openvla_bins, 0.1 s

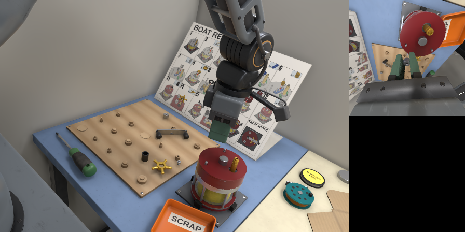R 96 35 581, -16 83 53, -35 45 -82, 16. Base. Camera 455, 15 -84 -52

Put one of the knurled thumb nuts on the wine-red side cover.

131 131 128 128 128 128 26 128 128 128
